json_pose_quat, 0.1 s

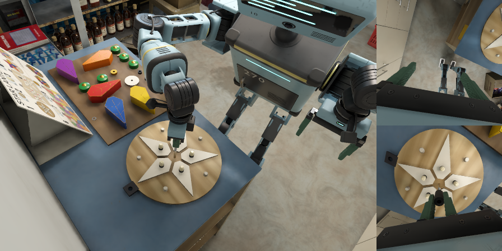R 552 -99 114, -1 0 -100, -87 -49 1, 21. L 377 251 238, 0 0 -100, 0 -100 0, 110. Base. Camera 934 151 784, -53 -30 -79, -59 80 9
{"right": {"position": [0.552, -0.099, 0.114], "rotation": [0.002, 0.864, -0.503, -0.002], "gripper": 0.021}, "left": {"position": [0.377, 0.251, 0.238], "rotation": [0.000, 1.000, 0.000, 0.000], "gripper": 0.110}, "base": [0.000, 0.000, 0.000]}

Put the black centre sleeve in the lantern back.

{"right": {"position": [0.552, -0.099, 0.110], "gripper": 0.000}, "left": {"position": [0.376, 0.251, 0.238]}}
